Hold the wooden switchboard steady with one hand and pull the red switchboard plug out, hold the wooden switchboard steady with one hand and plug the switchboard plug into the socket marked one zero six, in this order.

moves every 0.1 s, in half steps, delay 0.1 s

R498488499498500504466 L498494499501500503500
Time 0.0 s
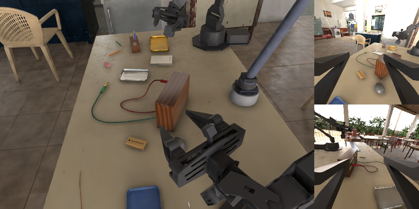C543 R500584443470509405406482528066 L506582319444508582583509556066

R499492493504496515500 L496496507498506499500
R499498484513488538500 L496500521496514491500
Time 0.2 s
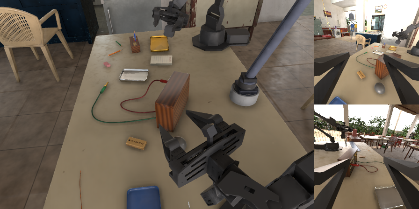C543 R500584443470509405406482528061 L506582319444508582583509556066

R498502472522478560500 L496504536490526484500
R497504465528470579500 L498504548485534481500
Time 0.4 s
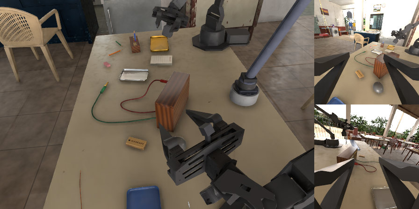C543 R500585442472510405408470524043 L506583321448511585585507552066

R498504463531464589500 L497506559479538479500
R498506463533462599500 L500506567475542479500
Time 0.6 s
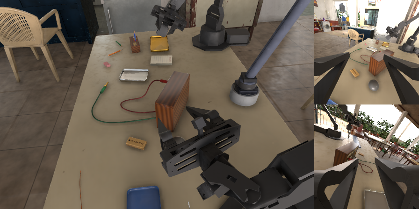C543 R500586439478513403415448512032 L506584325458517589590503542066

R498508463532458605500 L500508572473542478500
R498508463531456607500 L499508573470542480500
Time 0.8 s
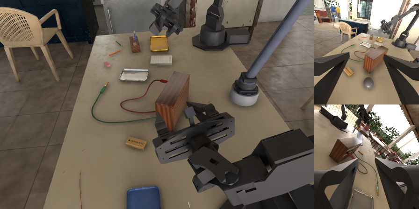C543 R500588437484518403433426497032 L507585331470527592595499531066

R495508464529454608500 L498506575469542482500
R495508466525454606500 L498506575466540483500
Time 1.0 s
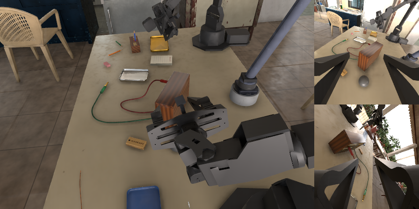C543 R500590434490523403460410482032 L507586337484536592598494520066

R495506466523452607500 L498506575465540485500
R496506467521448606500 L499506578464538487500
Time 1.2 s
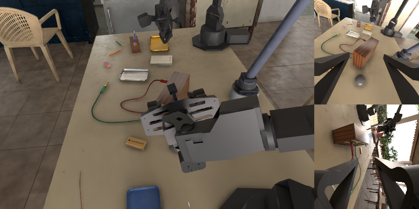C543 R500591432495529405491405471032 L508588343497545589599489509066

R494506468518446607500 L499504578462538490500
R494506468516444606500 L502502577461536494500
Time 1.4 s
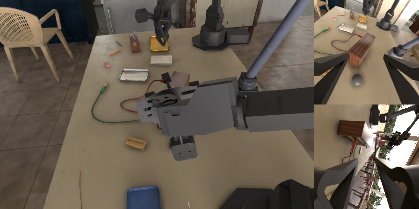C543 R500593429500534406525409467032 L508589349509554584599484500066

R494508468514442607500 L503502575459536497500
R495510469513440605500 L501504574458536499500
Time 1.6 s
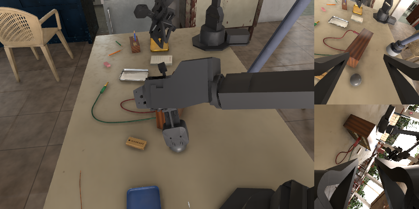C543 R500594427504540408556423469032 L509590355519563575598480492066

R495510469511438604500 L499506573458534504500
R494512468509436603500 L497508572456534507500
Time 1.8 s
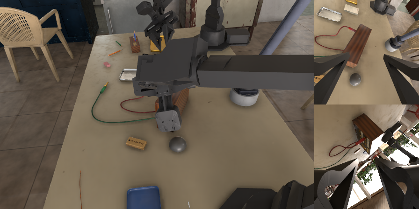C543 R500596425508545411581445479032 L509591361526572565596478485066

R493514465507434602500 L497508572454532513500
R494516463506432599500 L497508570454532517500
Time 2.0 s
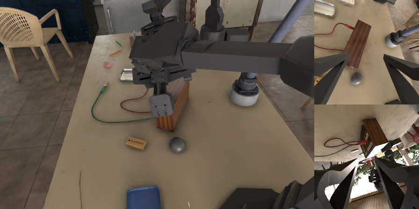C543 R500598423510550414596471495032 L509592366531579552595476480066

R494516463505432597500 L496508563455530522500
R494516463503432593500 L494510557457528528500
